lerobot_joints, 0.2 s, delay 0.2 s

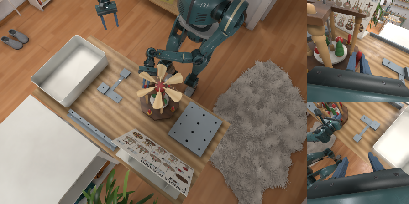R joints 101 83 -84 108 -70 79 -26, 435 -344 1103, 30 40 -87, 80 -61 0, 60. L joints 31 -13 -52 74 -51 -86 -104, 565 -11 911, 84 41 -34, 44 -90 1, 13. Torso joints 411. Base. Camera 973 350 2078, -28 -21 -94, -58 81 -1
{"right_j1.pos": 101.3, "right_j2.pos": 83.1, "right_j3.pos": -84.2, "right_j4.pos": 108.0, "right_j5.pos": -69.9, "right_j6.pos": 79.1, "right_j7.pos": -26.1, "right_grip.pos": 55, "left_j1.pos": 31.3, "left_j2.pos": -12.9, "left_j3.pos": -52.3, "left_j4.pos": 73.5, "left_j5.pos": -50.9, "left_j6.pos": -86.1, "left_j7.pos": -103.9, "left_grip.pos": 11, "t1.pos": 411.3, "forward.pos": 0.0, "left.pos": 0.0, "turn_left.pos": 0.0}

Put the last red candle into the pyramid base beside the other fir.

{"right_j1.pos": 101.3, "right_j2.pos": 83.1, "right_j3.pos": -84.2, "right_j4.pos": 108.0, "right_j5.pos": -69.9, "right_j6.pos": 79.1, "right_j7.pos": -26.2, "right_grip.pos": 55, "left_j1.pos": 30.6, "left_j2.pos": -11.8, "left_j3.pos": -52.4, "left_j4.pos": 72.7, "left_j5.pos": -50.9, "left_j6.pos": -84.7, "left_j7.pos": -102.4, "left_grip.pos": 0, "t1.pos": 411.4, "forward.pos": 0.2, "left.pos": 0.1, "turn_left.pos": 0.0}
